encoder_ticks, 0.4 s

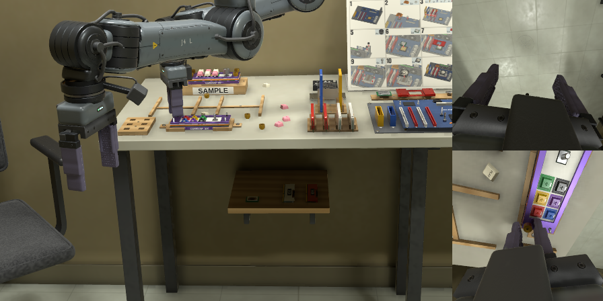R joints -4 -7 -27 83 46 -79 122, 362 -82 40, 0 0 -100, -63 78 0, 23. L joints 0 2 70 101 5 -103 -75, 166 627 169, 0 0 -100, 0 -100 0, 94. Torso joints 584. Base. Camera -470 1595 616, 36 -87 -35, -93 -37 -5
2007,1969,1740,2987,2572,1146,3437,23,2042,2072,2842,3196,2108,879,1196,94,584,0,0,2048

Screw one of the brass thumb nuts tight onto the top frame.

2002,2034,1721,3020,2321,1114,3134,20,2042,2072,2842,3196,2108,879,1196,94,584,0,0,2048
